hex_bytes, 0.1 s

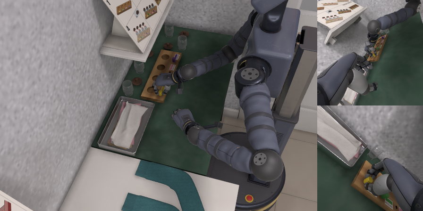R -53 1323 1114, -16 98 11, -96 -18 22, 11, tips 15 34 124, 24 59 125, 6 61 125, -10 43 56, -22 42 51. L 54 1216 848, -11 94 33, 29 35 -89, 40, tips 15 -19 124, 21 -74 125, 4 -74 126, -13 -75 122, -28 -77 110. Base. Camera 1372, -4 79 61, 100 5 0

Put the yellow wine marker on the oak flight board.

8027FE80B800800800FFF800800800800800800800800800800800800800800800800800800800800800957800800800800800800800800800800800800800800800800800800
